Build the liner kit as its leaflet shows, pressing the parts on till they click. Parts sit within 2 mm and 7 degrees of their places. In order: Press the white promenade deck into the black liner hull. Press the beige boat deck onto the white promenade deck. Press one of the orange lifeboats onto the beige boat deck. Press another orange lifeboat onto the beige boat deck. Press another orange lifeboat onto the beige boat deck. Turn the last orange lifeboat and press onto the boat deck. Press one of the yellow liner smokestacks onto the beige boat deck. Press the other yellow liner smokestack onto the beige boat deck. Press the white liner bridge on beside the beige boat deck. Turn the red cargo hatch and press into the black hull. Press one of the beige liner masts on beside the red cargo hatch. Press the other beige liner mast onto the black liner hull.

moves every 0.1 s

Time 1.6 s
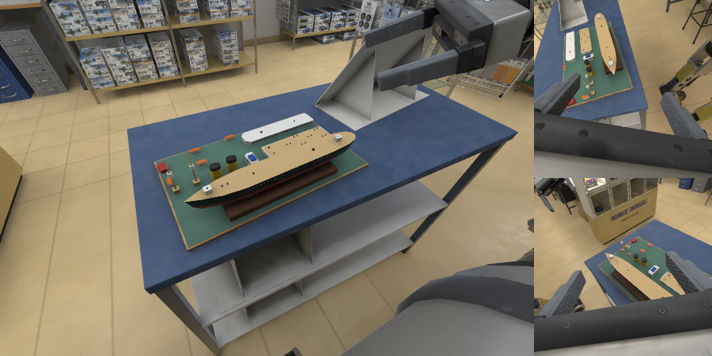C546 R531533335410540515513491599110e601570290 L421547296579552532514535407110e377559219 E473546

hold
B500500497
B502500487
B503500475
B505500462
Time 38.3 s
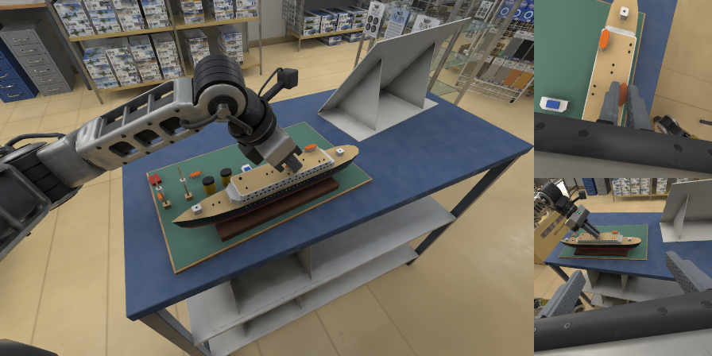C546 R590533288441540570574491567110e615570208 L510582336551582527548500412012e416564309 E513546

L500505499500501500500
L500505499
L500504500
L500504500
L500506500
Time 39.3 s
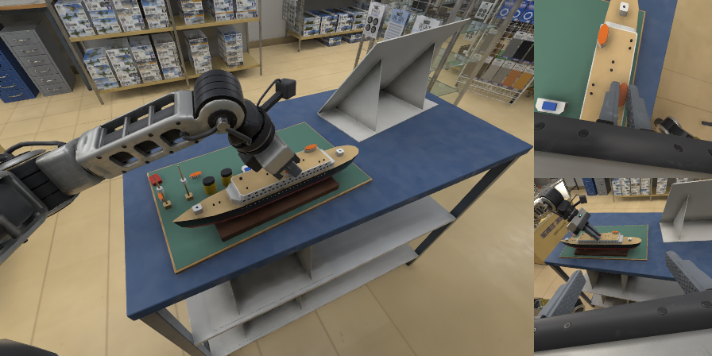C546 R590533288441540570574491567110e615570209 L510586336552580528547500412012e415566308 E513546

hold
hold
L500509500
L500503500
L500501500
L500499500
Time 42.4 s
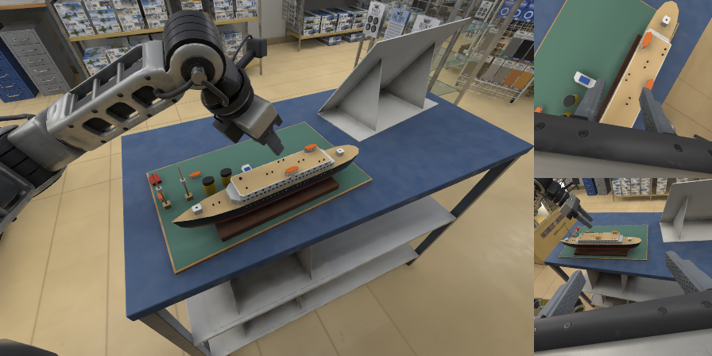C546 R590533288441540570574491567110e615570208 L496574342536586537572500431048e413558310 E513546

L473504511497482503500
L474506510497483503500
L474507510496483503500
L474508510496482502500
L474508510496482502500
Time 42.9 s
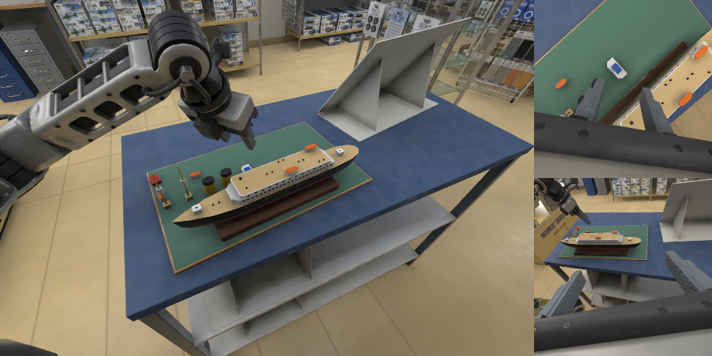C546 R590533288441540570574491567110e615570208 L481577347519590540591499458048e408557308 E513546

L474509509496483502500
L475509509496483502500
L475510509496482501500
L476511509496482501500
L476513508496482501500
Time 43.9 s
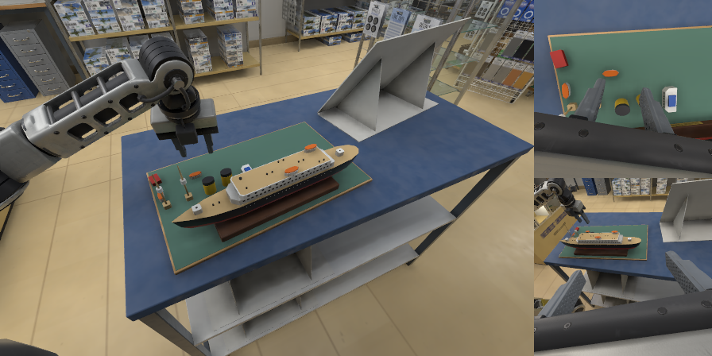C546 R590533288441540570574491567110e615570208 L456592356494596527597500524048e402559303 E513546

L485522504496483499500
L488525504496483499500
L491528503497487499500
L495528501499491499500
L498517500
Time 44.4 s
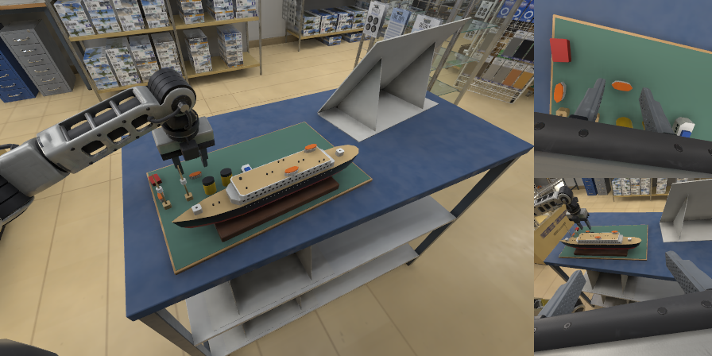C546 R590533288441540570574491567110e615570208 L451606357490597520588500547048e402564301 E513546

L499506500500499500500
hold
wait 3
L501499500
L501498501
hold
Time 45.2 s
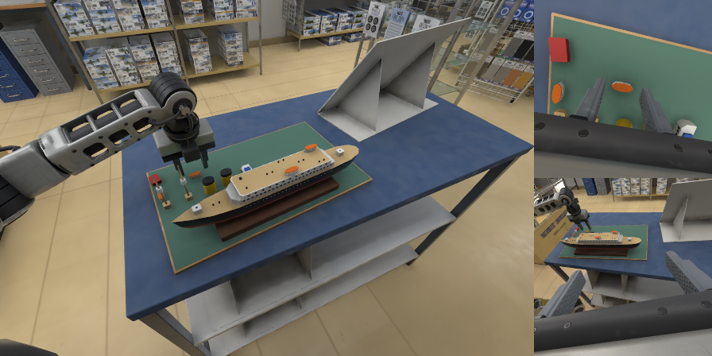C546 R590533288441540570574491567110e615570208 L451606358490597520588500547048e402564301 E513546

hold
hold
L500509499
L500516499500499500500
L500514500
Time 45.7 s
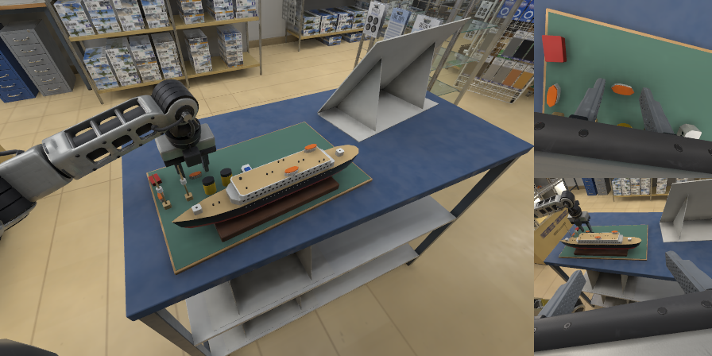C546 R590533288441540570574491567110e615570208 L451610358490597520588500548048e403565300 E513546

L500508500
hold
hold
L500500500500500500460
L500500500500500500460
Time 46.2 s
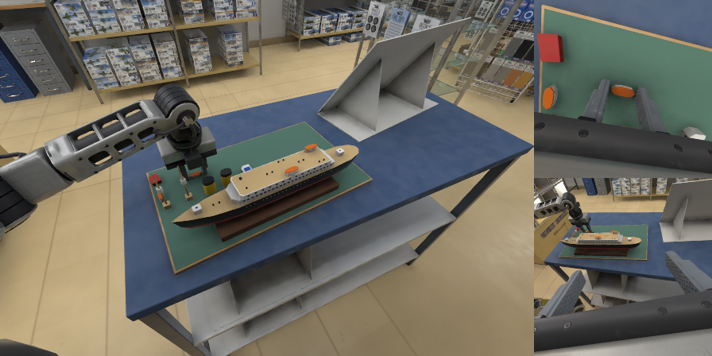C546 R590533288441540570574491567110e615570208 L451611358489597520588500547031e403566300 E513546

L500500500500500500464
hold
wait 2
L502484500
L505469499
L515461496
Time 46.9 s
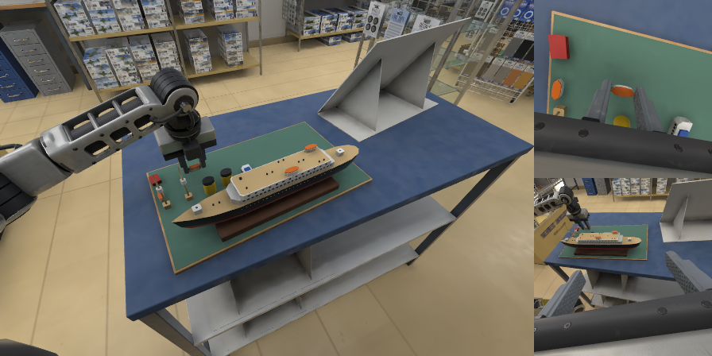C546 R590533288441540570574491567110e615570208 L453603357490597520588500547031e403564301 E513546

L525461494e514483518
L535465492e518475522
L541471489e522471523
L544477488e526471522
L546481489e529471520
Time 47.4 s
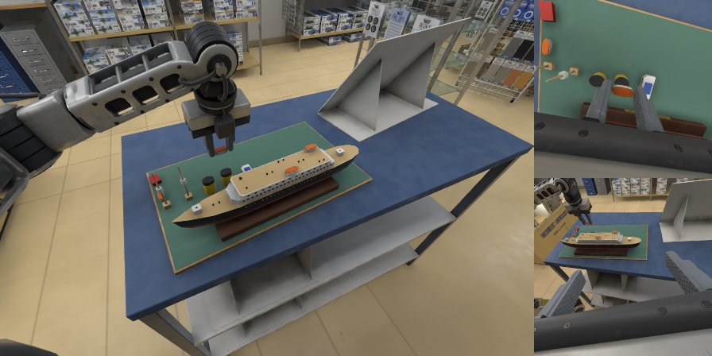C546 R590533288441540570574491567110e615570208 L474586352489597520588500548031e414551312 E513546

L548483489e532470518
L548485488e534470515
L548488487e536469512
L547492488e539474509
L536502491e530484505
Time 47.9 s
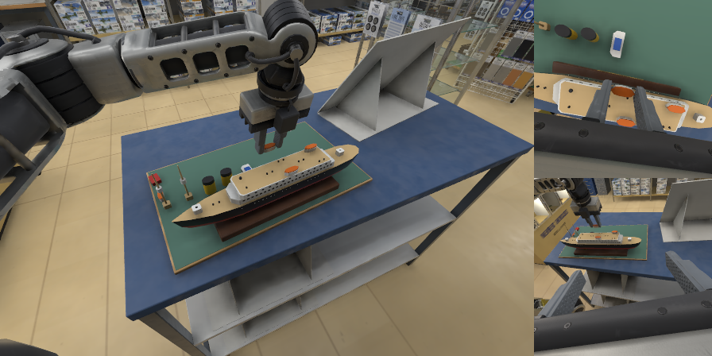C546 R590533288441540570574491567110e615570208 L499580345489597520588500548031e433535320 E513546

L523510494
L511509497
hold
hold
hold
L500503500
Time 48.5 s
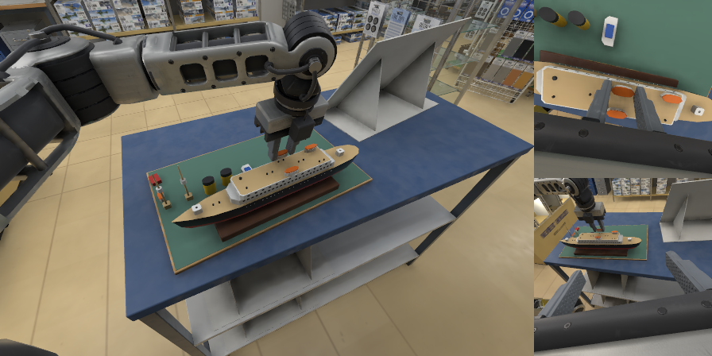C546 R590533288441540570574491567110e615570208 L504583344490597520588500548031e439535320 E513546

L500506500
L500506500
L500504500
L500503500
L500504500
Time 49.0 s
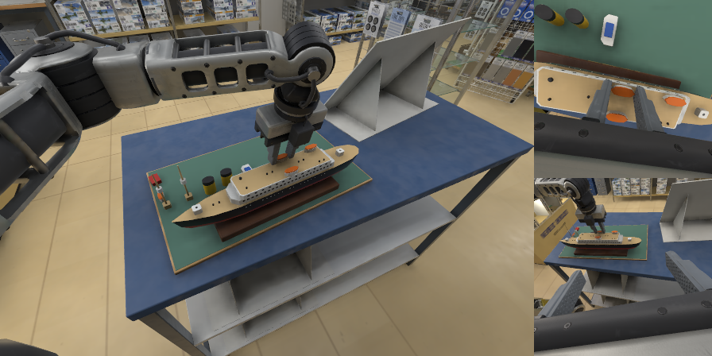C546 R590533288441540570574491567110e615570208 L504585344489597520588500547031e439536320 E513546

L500508500
L500510500
L500514500
L500516500
L500515500
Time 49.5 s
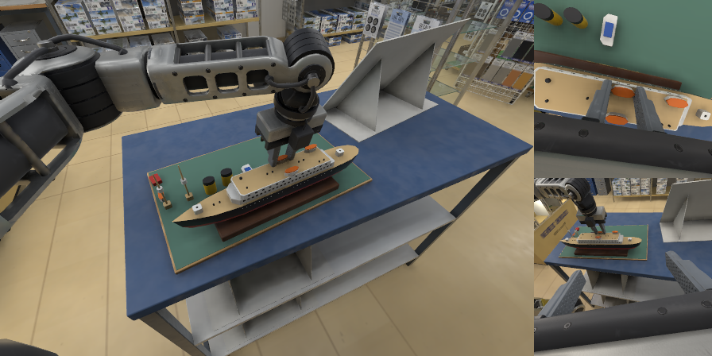C546 R590533288441540570574491567110e615570209 L504587345489597521588499548031e439537321 E513546

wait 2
L500508500
L500503500
L500501500
L500499500
L500498500
L500497500
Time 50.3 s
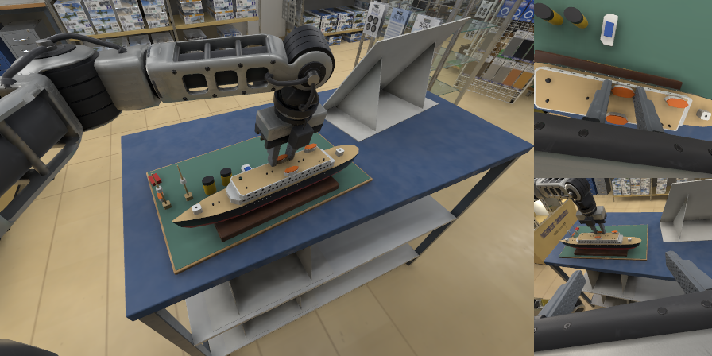C546 R590533288441540570574491567110e615570208 L504586344489597520588500547031e438536320 E513546

hold
hold
L500497500500500500511
hold
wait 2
L500501500
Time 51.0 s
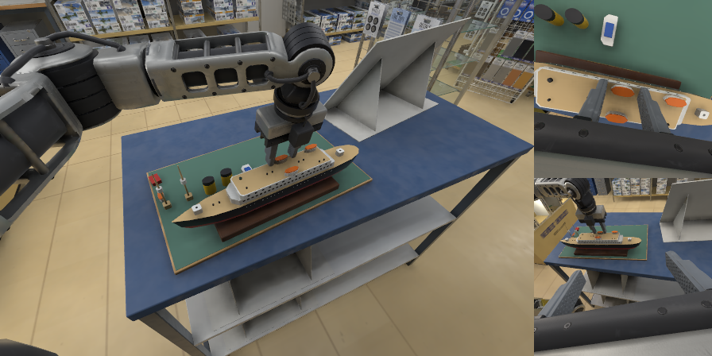C546 R590533288441540570574491567110e615570208 L504586344489597520588500548042e439536320 E513546

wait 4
L500501500
hold
hold
hold
L496485500
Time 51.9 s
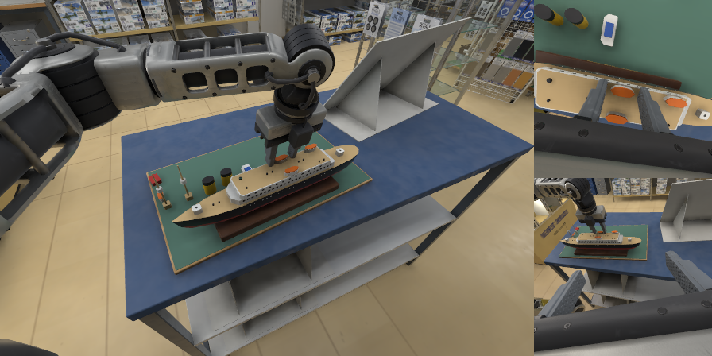C546 R590533288441540570574491567110e615570208 L503585344489598519588500547042e439536320 E513546

L491471500500501500486
L483473500501508500500
L476485500502515501500
L477492501502518501500
L483495501502518501500
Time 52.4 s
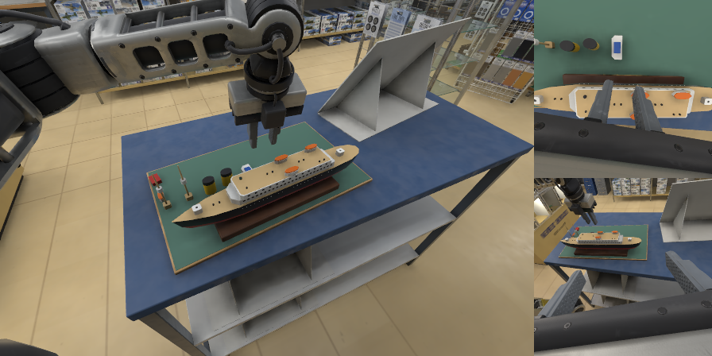C546 R590533288441540570574491567110e615570208 L494575345494597524596500527028e428531319 E513546

L487497501502518501500
L487498501502518500500
L487498501502519500500
L486499501502519500500
L487499501502518500500
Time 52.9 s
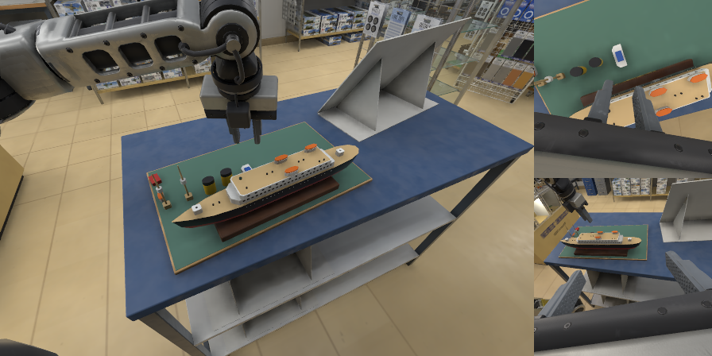C546 R590533288441540570574491567110e615570208 L486574345503596529600500492028e416532316 E513546

L487499500502518500500
L487499500502519500500
L487499500502519500500
L488499500501518499500
L488500500501518499500
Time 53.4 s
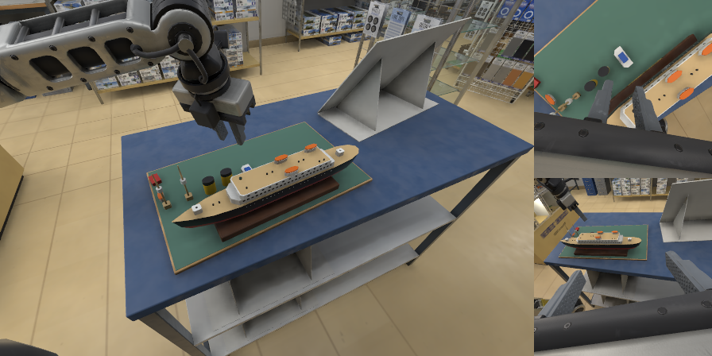C546 R590533288441540570574491567110e615570208 L479573345514595529591500458028e404533310 E513546

L487500500502519499500
L487499499502519499500
L487499499502519499500
L487500500502519499500
L487500499501518498500
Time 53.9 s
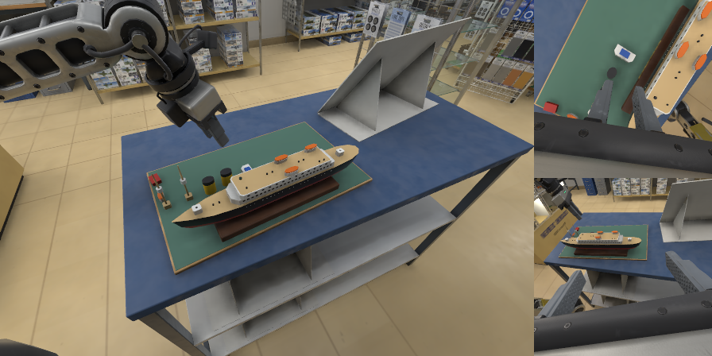C546 R590533288441540570574491567110e615570208 L472573345526593526570500429028e394535302 E513546

L487500499501518498500
L487500499501519498500
L487500499501519498500
L487501499501519498500
L487501498501519499500e491499490
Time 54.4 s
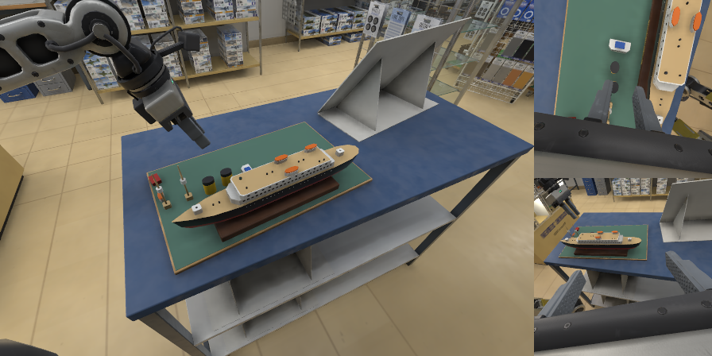C546 R590533288441540570574491567110e615570208 L465573344537591516541500409028e387536295 E513546

L487501498501519498500e492497491
L487501498501519498500
L486502498500518498500
L486502498500518498500
L487503498500519498500
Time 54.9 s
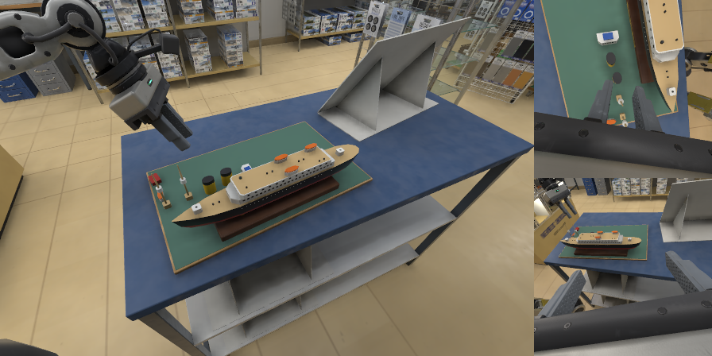C546 R590533288441540570574491567110e615570208 L458574343544590503507500400028e383536291 E513546

L487504498500519498500
L487504498500519498500
L486504498500519498500
L487505498500519498500
L487506497500519498500
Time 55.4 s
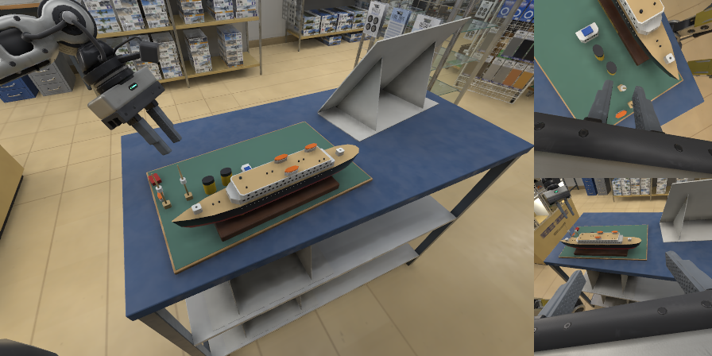C546 R590533288441540570574491567110e615570208 L450576342546588486471500404028e383537291 E513546

L487507497499519498500
L487507498499519498500
L488508498499518499500
L488509498499518499500
L488509498499519498500
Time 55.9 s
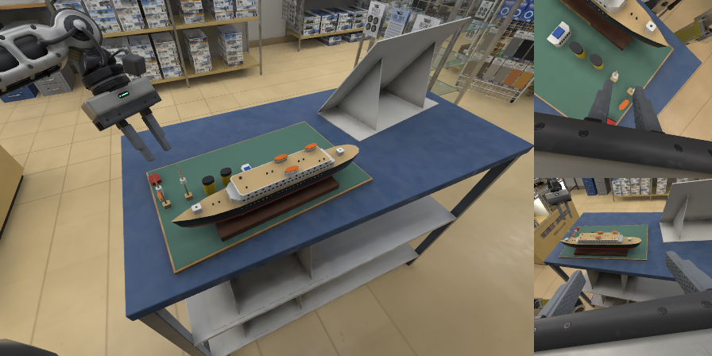C546 R590533288441540570574491567110e615570208 L443580341541586469440500420028e386539294 E513546

L489510497499519498500
L489511497499519499500
L490512498498519499500
L491513499498518499500
L491516499499518499500
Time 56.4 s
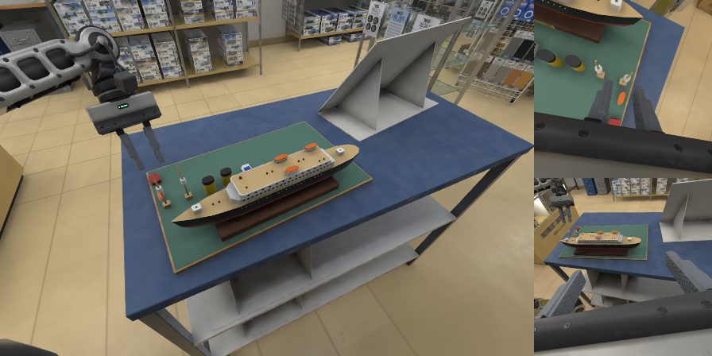C546 R590533288441540570574491567110e615570208 L438587340530584454416500446028e391542299 E513546

L491525498499517500500
L492534498499514500500e509508507
L495537499499508500500
L498534500
L500521500
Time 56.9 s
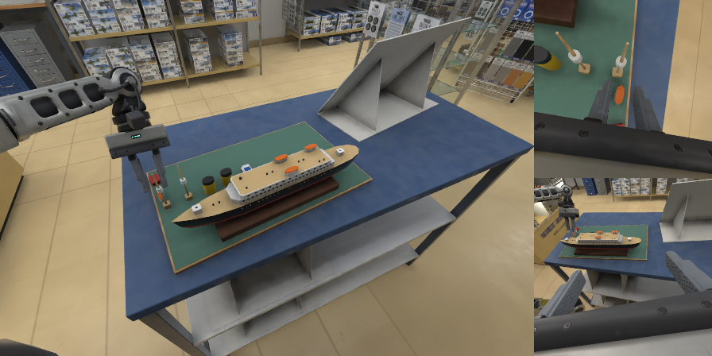C546 R590533288441540570574491567110e615570208 L435605339522583448408500461028e395547302 E513546

L500507500
hold
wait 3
L501499500
hold
L500499501
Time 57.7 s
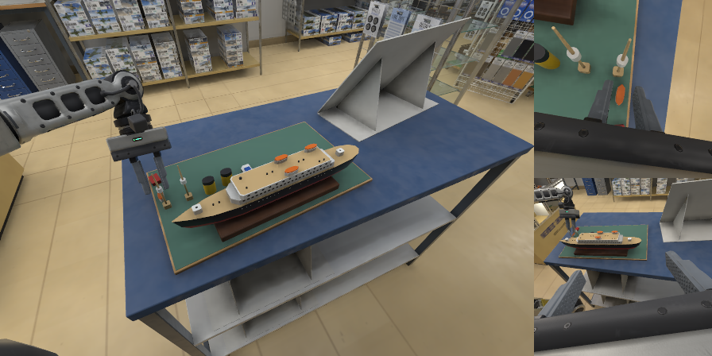C546 R590533288441540570574491567110e615570208 L435605339522583448408500461028e395548302 E513546

hold
L500500500
hold
L500505500
L500513500500498500500
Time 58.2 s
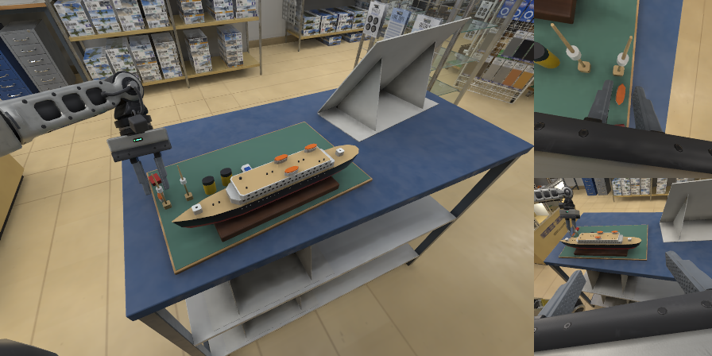C546 R590533288441540570574491567110e615570208 L435606339522583449408500461028e396548302 E513546

L501515500
L500510500
L500504500
hold
hold
L500500500500500500472
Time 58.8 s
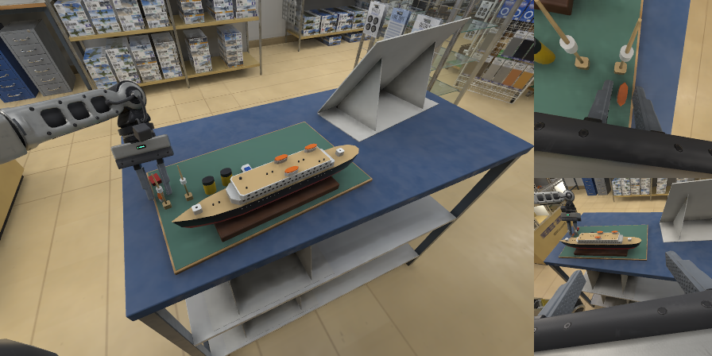C546 R590533288441540570574491567110e615570208 L435610339523583449409500460028e396550302 E513546

hold
hold
hold
hold
hold
L500485500
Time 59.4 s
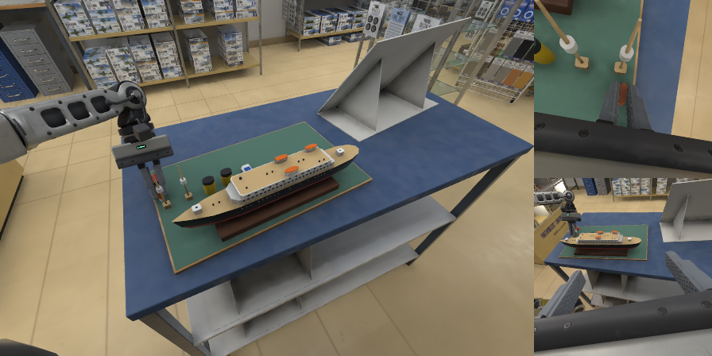C546 R590533288441540570574491567110e615570208 L435609339522583449409500460012e396550302 E513546

L499468500
L500455501
L503451500
L514452500
L527459500499499500500e508482509
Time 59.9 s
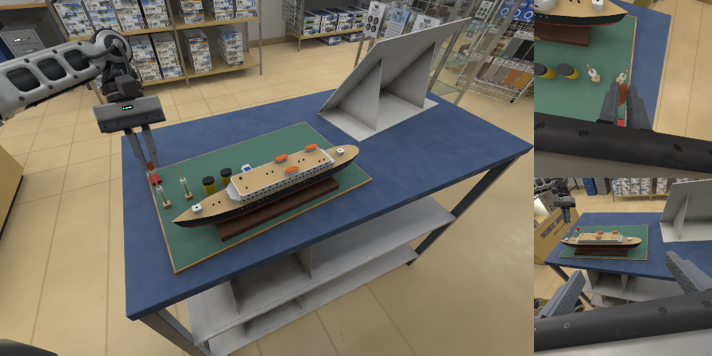C546 R590533288441540570574491567110e615570208 L440585339523583449409500459012e394542302 E513546

L537472500499494500500e509484509
L541484501500488500500e508491507
L538493501500484499500
L533497502500482499500
L530500502500482500500
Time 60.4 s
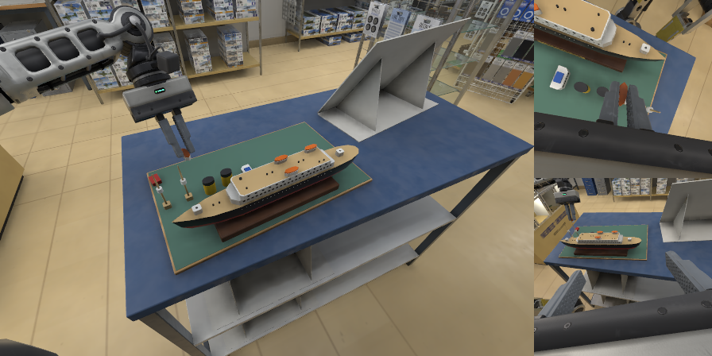C546 R590533288441540570574491567110e615570208 L459579340535583456422500437012e398538305 E513546

L529500501500482500500
L529500501500481499500
L529500502500481499500
L529500503500482500500
L529500503500482500500
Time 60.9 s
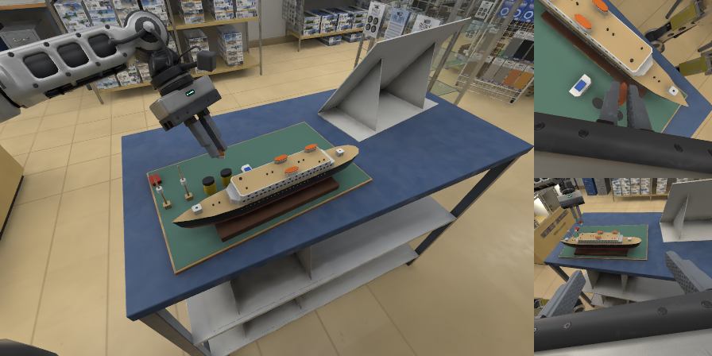C546 R590533288441540570574491567110e615570208 L475579341548583470448499415012e398539306 E513546

L529500503500482500500
L528500502500482500500
L528499502501481500500
L528499503501481499500
L528500503500482500500
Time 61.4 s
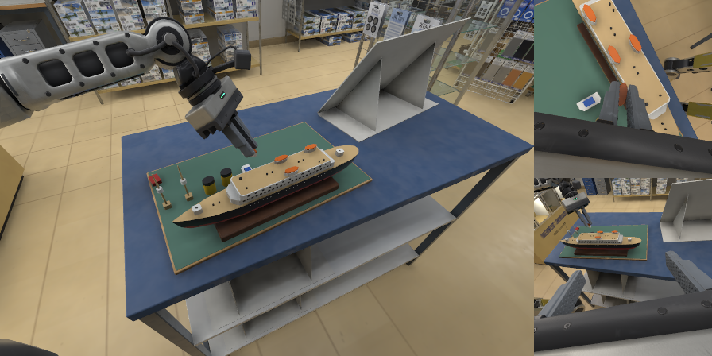C546 R590533288441540570574491567110e615570208 L491579342555583489480500402012e401539307 E513546

L527501503500482500500
L528500503500482500500
L527500503500481500500
L527500503500481500500
L527500502500482500500
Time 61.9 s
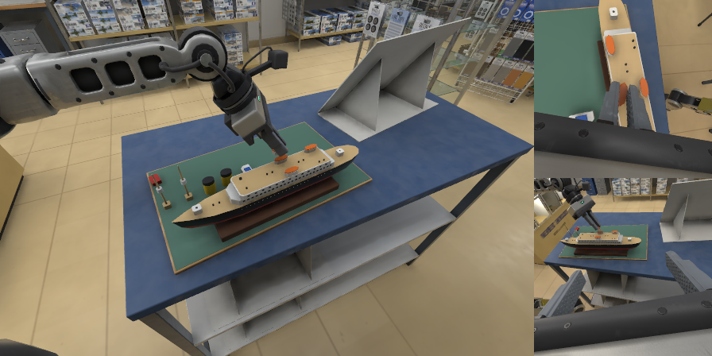C546 R590533288441540570574491567110e615570208 L506579344555583508515500401012e408538312 E513546

L527500502500482500500
L527500502500481500500
L530500503500481500500
L532502502500483500500
L528506502500489500500
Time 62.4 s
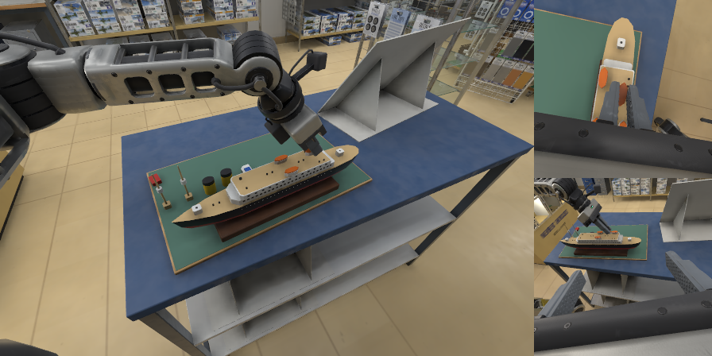C546 R590533288441540570574491567110e615570208 L522580345549583525545500411012e422536318 E513546

L521509501500495499500
L511508500500498499500
hold
hold
hold
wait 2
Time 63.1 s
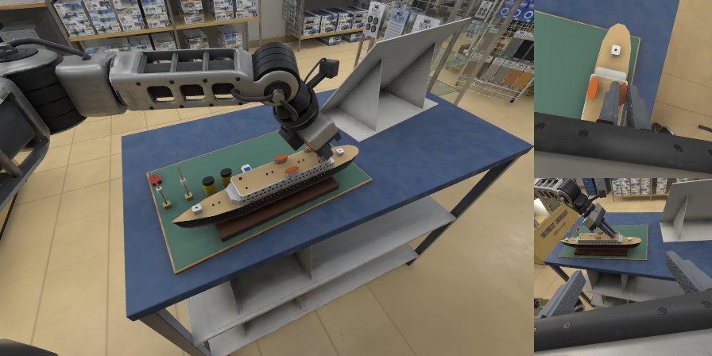C546 R590533288441540570574491567110e615570208 L526582345549583526548499412012e428537319 E513546

L500502500
L500504501
L500505501
L500504500
L500504499
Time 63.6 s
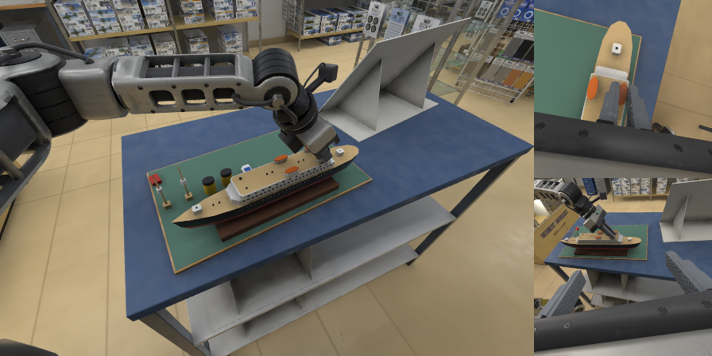C546 R590533288441540570574491567110e615570208 L526584345549583526548499412012e428538319 E513546

L500505500
L500507500
L499509500e500500500
L499512500
L499515500
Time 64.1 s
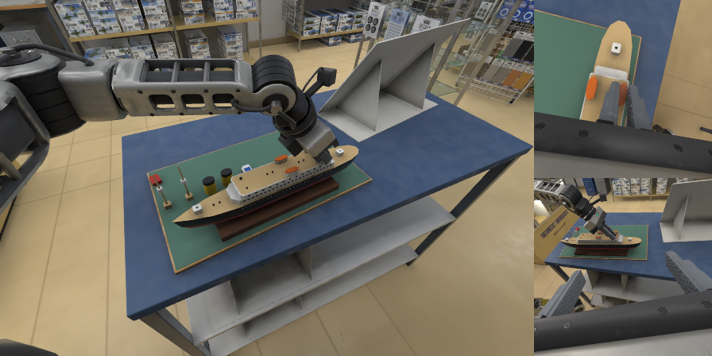C546 R590533288441540570574491567110e615570209 L527585345551582527548500412012e428538319 E513546

hold
hold
L499508500
L499503500
L499501500
